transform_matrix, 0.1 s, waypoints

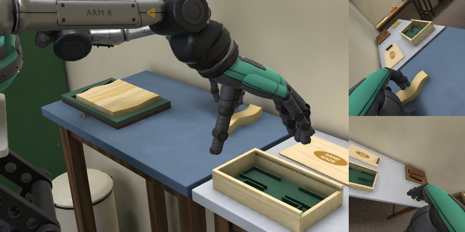R 413 -420 269, 0 0 -100, 100 0 0, 96, tips 15 -12 123, 21 106 124, 4 106 125, -13 107 122, -28 104 102. L 585 183 58, 0 -4 -100, -29 96 -4, 53, tips 15 -13 124, 23 -81 126, 7 -81 125, -10 -40 66, -22 -39 59. Base. Camera 132 -1086 638, 22 88 -41, 96 -28 -8
right matrix: 0.000 1.000 -0.001 0.413 1.000 0.000 0.000 -0.420 0.000 -0.001 -1.000 0.269; gripper: 0.096; thumb: 0.015 -0.012 0.123; index: 0.021 0.106 0.124; middle: 0.004 0.106 0.125; ring: -0.013 0.107 0.122; little: -0.028 0.104 0.102
left matrix: -0.958 -0.286 0.004 0.585 -0.286 0.957 -0.043 0.183 0.009 -0.042 -0.999 0.058; gripper: 0.053; thumb: 0.015 -0.013 0.124; index: 0.023 -0.081 0.126; middle: 0.007 -0.081 0.125; ring: -0.010 -0.040 0.066; little: -0.022 -0.039 0.059
base: 0.000 0.000 0.000

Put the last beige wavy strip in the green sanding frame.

right matrix: 0.000 1.000 0.000 0.413 1.000 0.000 0.000 -0.420 0.000 0.000 -1.000 0.269
left matrix: -0.956 -0.294 0.009 0.597 -0.294 0.954 -0.053 0.168 0.007 -0.053 -0.999 0.052; thumb: 0.015 -0.012 0.125; ring: -0.010 -0.041 0.065; little: -0.021 -0.039 0.060
base: 0.000 0.000 0.001
